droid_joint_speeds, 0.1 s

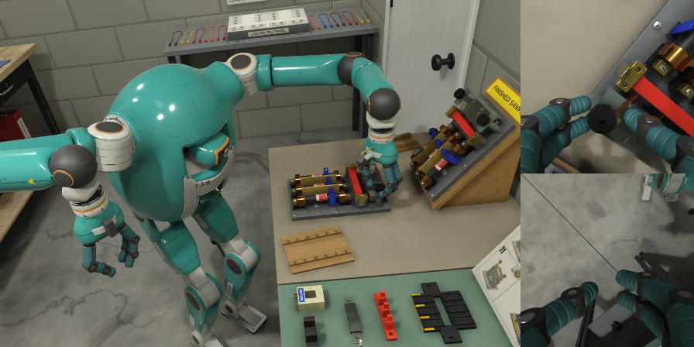R joints 105 121 -65 126 116 -95 -60, 330 -405 173, 0 0 -100, -5 100 0, 17, tips 0 -17 145, 12 16 146, -12 16 147. L joints 101 59 -62 88 90 -98 41, 562 192 76, 0 0 -100, -98 19 0, 31, tips 0 24 145, 12 -23 146, -12 -23 147. Torso joints 409. Base. Camera 964 -596 772, -59 56 -59, 74 66 -11

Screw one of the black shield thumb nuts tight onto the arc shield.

[0.00, 0.00, 0.00, 0.00, 0.00, 0.00, 0.00, 0.87, 0.000, 0.000, 0.000, 0.000, 0.000, 0.000, 0.000, 0.000, 0.000, 0.04, -0.02, -0.05, -0.04, 0.01, 0.02, 2.25, 0.76, 0.000, 0.000, 0.000, 0.000, 0.000, 0.000, 0.000, 0.000, 0.000, 0.000, 0.000, 0.000, 0.00]
